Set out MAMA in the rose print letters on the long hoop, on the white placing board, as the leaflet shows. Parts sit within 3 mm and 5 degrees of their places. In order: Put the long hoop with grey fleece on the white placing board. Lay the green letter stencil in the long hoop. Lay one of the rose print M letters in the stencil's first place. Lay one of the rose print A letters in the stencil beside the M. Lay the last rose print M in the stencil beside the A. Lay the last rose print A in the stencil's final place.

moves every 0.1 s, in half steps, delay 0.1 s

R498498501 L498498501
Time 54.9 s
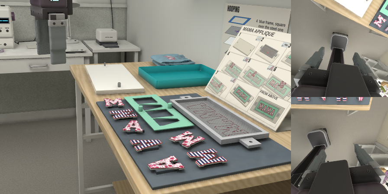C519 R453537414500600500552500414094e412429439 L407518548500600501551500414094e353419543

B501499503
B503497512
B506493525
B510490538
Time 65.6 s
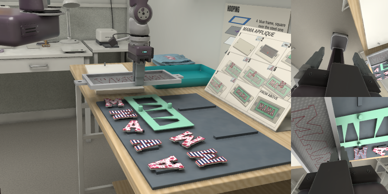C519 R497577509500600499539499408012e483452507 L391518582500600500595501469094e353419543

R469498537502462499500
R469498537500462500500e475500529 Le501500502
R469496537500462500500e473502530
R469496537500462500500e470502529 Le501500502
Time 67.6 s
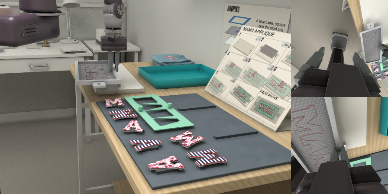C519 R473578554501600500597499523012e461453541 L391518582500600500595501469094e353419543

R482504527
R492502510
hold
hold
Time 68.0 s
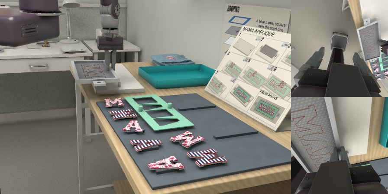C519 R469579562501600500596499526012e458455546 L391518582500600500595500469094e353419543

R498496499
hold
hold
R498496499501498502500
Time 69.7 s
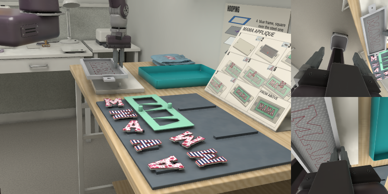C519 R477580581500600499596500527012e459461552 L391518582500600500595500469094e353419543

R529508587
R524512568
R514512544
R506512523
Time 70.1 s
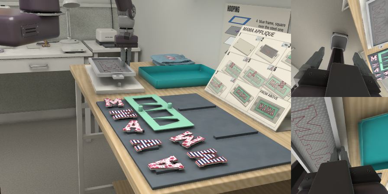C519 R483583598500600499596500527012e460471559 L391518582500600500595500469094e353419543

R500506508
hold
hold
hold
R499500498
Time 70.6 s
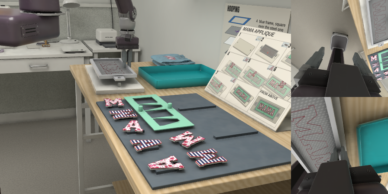C519 R484584600500600500596500527012e460475560 L391518582500600500595500469094e353419543

R499502498499500502500
R498508499
R498512499
R497514497
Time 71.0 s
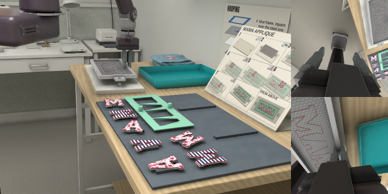C519 R484585600500600499596501527012e461476561 L391518582500600500595500469094e353419543

R498512499
R498514499
R498514499
R498512499
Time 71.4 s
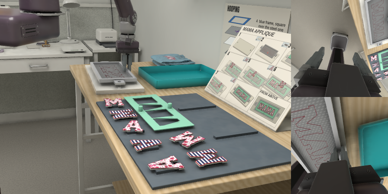C519 R484589600500600499596501527012e461479561 L391518582500600500595500469094e353419543

R498510499
R497506497
hold
hold
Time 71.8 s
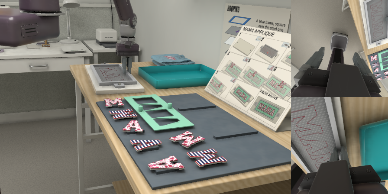C519 R484591600500600500596500527012e461481561 L391518582500600500595500469094e353419543

R497502497500500500515
hold
hold
R500498500
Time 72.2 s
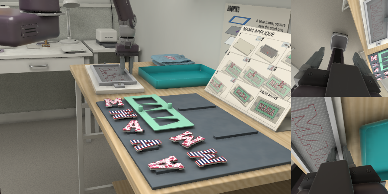C519 R484592600500600500596500527027e461481561 L391518582500600500595500469094e353419543

R500496500
R500488500
R498476499500500500504
R498458499
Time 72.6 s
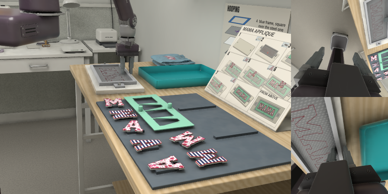C519 R484591600500600500596500527027e461481561 L391518582500600500595500469094e353419543

R500444494
R510438468
R523444438
R534462410498498501500
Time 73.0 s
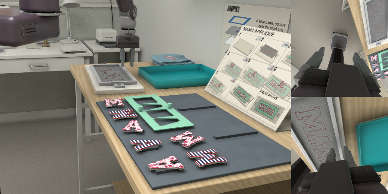C519 R485581598500600500596500527031e461471559 L391518582500600500595500469094e353419543

R541482396
R541494390498498501500
R541498390500498500500
R541498390500496500500
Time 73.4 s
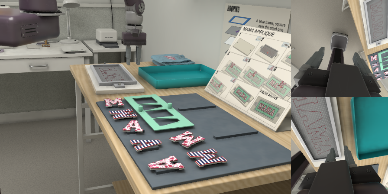C519 R493576578500600500596500528031e467462548 L391518582500600500595500469094e353419543

R541498390
R541498390498498499500
R541500390498498499500
R542498392
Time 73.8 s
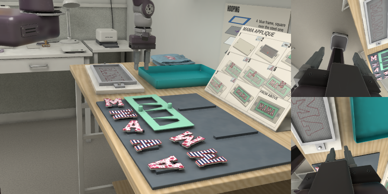C519 R501576556499600501595500530031e475458535 L391518582500600500595500469094e353419543

R541498390498496501500
R541498390
R541500390498498499500
R541500390499498498500
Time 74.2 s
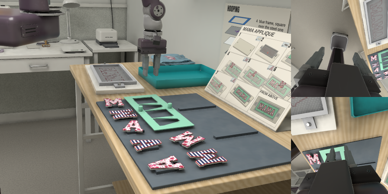C519 R510576533499600501595501532031e482456521 L391518582500600500595500469094e353419543

R541500390499496498500
R542502392
R540506394
R535514408
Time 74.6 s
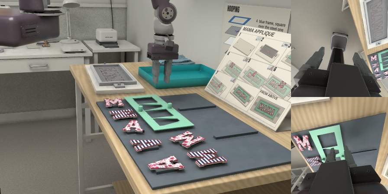C519 R519577511500600501594500534031e487457506 L391518582500600500595500469094e353419543

R527524429498498499500
R514526459
R506524482
hold
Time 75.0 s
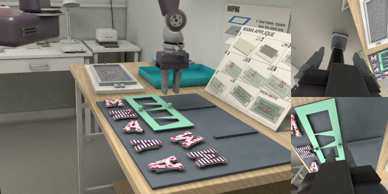C519 R525581496500600501594500535031e491462496 L391518582500600500595500469094e353419543

R498504499
hold
hold
R498508499
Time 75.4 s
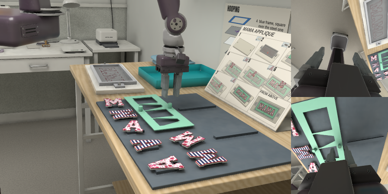C519 R525583496500600500594500534031e492464496 L391518582500600500595500469094e353419543

R498520499
R498528499
R499528498
R499522498
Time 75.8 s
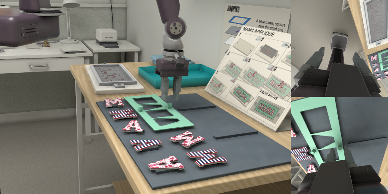C519 R525587496500600500594500534031e493467496 L391518582500600500595500469094e353419543

R498516499
R498508501
hold
hold
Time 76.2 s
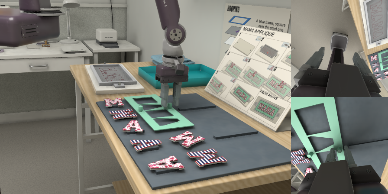C519 R525591496500600500594500534031e494471496 L391518582500600500595500469094e353419543

R498498499500500500470
hold
hold
hold
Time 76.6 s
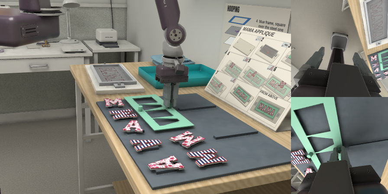C519 R525591496500600500594500534013e495471496 L391518582500600500595501469094e353419543

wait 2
R498488501
R498474501
R497452503
R492438510
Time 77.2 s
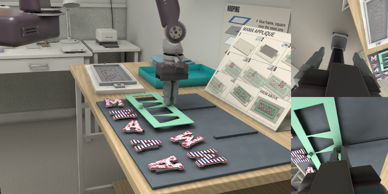C519 R525588496500600500594500534013e494469496 L391518582500600500595501469094e353419543

R479438539500502500500
R465450571
R455470595
R449486605501502502500
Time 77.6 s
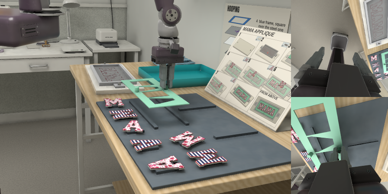C519 R520577506501600500594499533013e489458502 L391518582499600500595501469094e353419543

R448496607
R450498607501502502500
R450498607501502502500
R447498605502502501500
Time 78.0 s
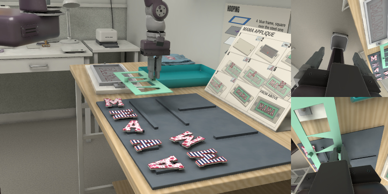C519 R511576528501600499595500532013e483456517 L391518582499600500595501469094e353419543

R447498605502502501500
R448498607502502501500
R448500607501504502500
R450498607
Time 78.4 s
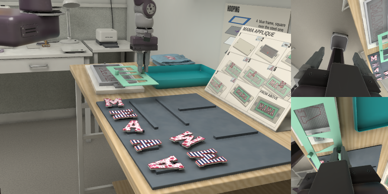C519 R501576551500600499595500530013e476456531 L391518582499600500595501469094e353419543

R448498607502502501500
R448498607502502501500
R448500607
R450500607502502501500
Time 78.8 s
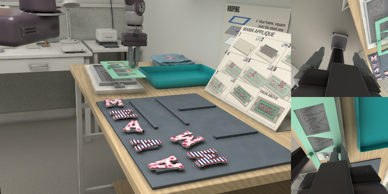C519 R491576573500600499596500528013e468459544 L391518582500600500595501469094e353419543

R451504604502502501500
R453512597
R462524576500502500500
R475534552
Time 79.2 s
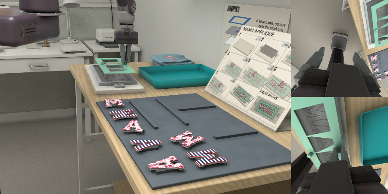C519 R482578594499600499596501527013e460465555 L391518582500600500595501469094e353419543

R486534526
R494526508
R498514499
hold
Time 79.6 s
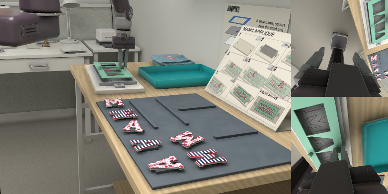C519 R479584599499600499596501526013e458473560 L391518582500600500595500469094e353419543

hold
hold
R498500501502500499500
R498502501
R498504499502500499500
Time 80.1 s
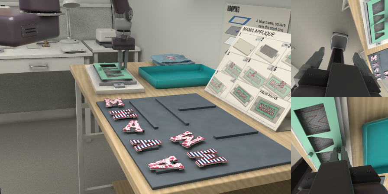C519 R479585599500600500596500526013e458474560 L391518582500600500595500469094e353419543

R497504497
R497508497
R498512499
R498514501
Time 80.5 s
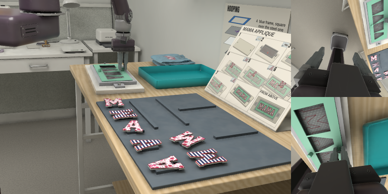C519 R479587599500600500596500526013e459475561 L391518582500600500595500469094e353419543

R498512499
R499506498
hold
hold
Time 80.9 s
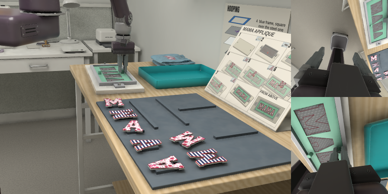C519 R479589599500600501596500526013e459477561 L391518582500600500595500469094e353419543

R498498499
R498498499500500500513
hold
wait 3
R498488499
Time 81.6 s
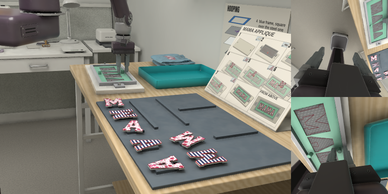C519 R479589599500600500596500526026e459477561 L391518582500600500595500469094e353419543

R498476499500500500539
R498458494
R500446484
R504448451
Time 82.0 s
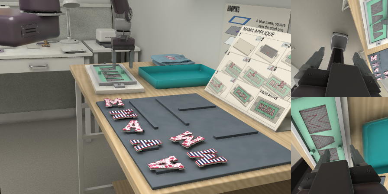C519 R479583598500600501596500526065e458473560 L391518582500600500595500469094e353419543

R506460415
R508476390500502500500
R510490381
R507498380498502501500
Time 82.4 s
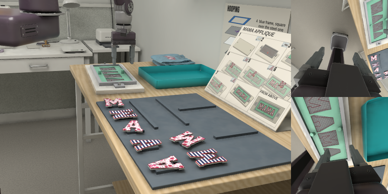C519 R481577581500600502597499525065e460461552 L391518582500600500595500469094e353419543

R505498381498504501500
R502498382
R499498380498502501500
R497498379498502501500
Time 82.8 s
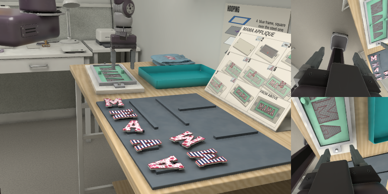C519 R482577557500600502597500524065e465454540 L391518582500600500595500469094e353419543

R493498380
R489498381498504499500
R487500379
R485504380498502501500
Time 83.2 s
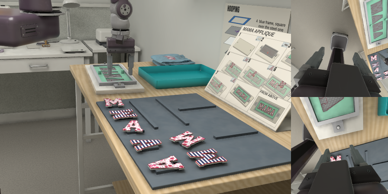C519 R481576532500600501598500522065e469451527 L391518582500600500595500469094e353419543

R482510387e538504426
R484520409501502502500e536520433
R490530432e532532450
R492532463
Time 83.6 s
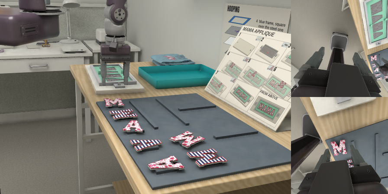C519 R478580511499600502598500520065e477452512 L391518582500600500595500469094e353419543

R496526486
R498514499
hold
hold
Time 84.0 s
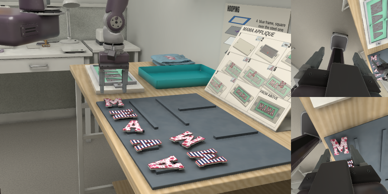C519 R477585508499600501598500520065e480458508 L391518582500600500595500469094e353419543

hold
R501506496499500498497
R500514494499500498496
R500524494
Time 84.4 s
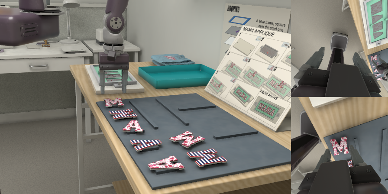C519 R478586507500600500598500520061e481458508 L391518582500600500595501469094e353419543

R500530494
R501526496
R499520496
R496514499
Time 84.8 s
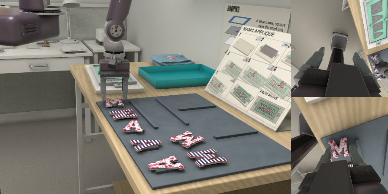C519 R478591506500600500598500520061e483464508 L391518582500600500595501469094e353419543

R498510499
R498506499
hold
hold
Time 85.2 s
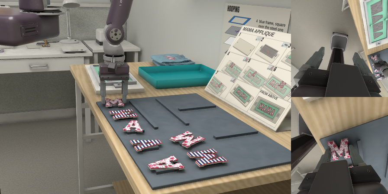C519 R478594506500600500598500520061e485467508 L391518582500600500595500469094e353419543

R498498501500500500497
R498498501500500500496
hold
R498498499499500498497
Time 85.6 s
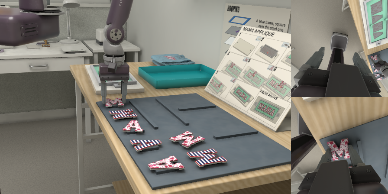C519 R478594506500600500598500520057e485467508 L391518582500600500595501469094e353419543

hold
R498498499500500500500
R498498501
hold
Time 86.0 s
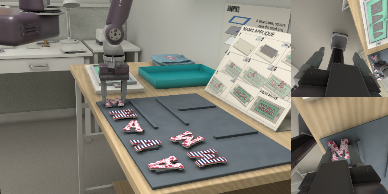C519 R478594506500600500598500521055e484467508 L391518582500600500595501469094e353419543

hold
hold
R498488499
R498476499
R498456501
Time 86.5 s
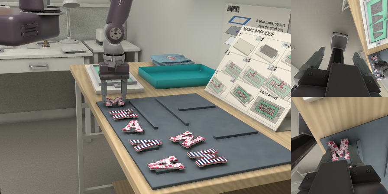C519 R478592506500600500598500521055e484466508 L391518582500600500595501469094e353419543

R500444508500504500500
R506442538500512500500
R512450569500522500500
R513466590500532500500
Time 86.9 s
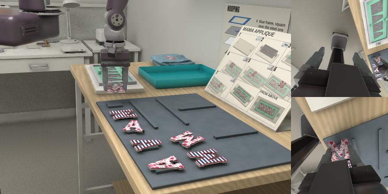C519 R479582511501600500599499515055e479456510 L391518582500600500595501469094e353419543

R516484597501538502500
R516496599501538502500e496500578 Le500502500
R515498595500538500500e509500582 Le500504500
R511496582500532500500e506500571 Le500504500
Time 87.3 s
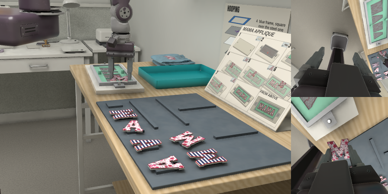C519 R482579531500600500599500489055e475452526 L391518582500600500595501469094e353419543

R507496566502524499500e501500551 Le500504500
R504496555502520499500e501500541 Le500504500
R504496553502520499500
R504496569502526499500
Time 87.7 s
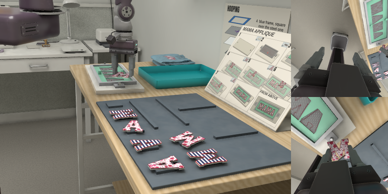C519 R483579544500600500596500471055e477452538 L391518582499600500595501469094e353419543

R501496591500534500500
R496496602498538501500
R493496607498540499500
R482500602500540500500
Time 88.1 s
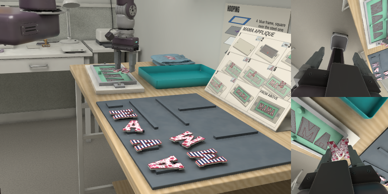C519 R484579562500600499586500449055e472454547 L391518582499600500595501469094e353419543

R476498597502540499500
R469498595502540499500
R465498594502538499500
R458500592502538499500
